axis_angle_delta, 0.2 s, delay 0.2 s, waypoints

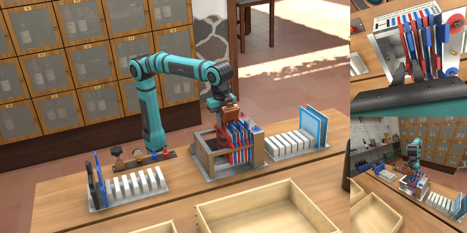R 491 310 1096, 0 0 -100, -20 98 0, 20. Base. Camera 1771 101 1829, -89 1 -46, 7 99 -12

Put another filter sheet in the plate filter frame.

position: 0.0 0.3 2.5; rotation: -0.98 -0.21 0.04 0.3
base: 0.0 0.1 0.0
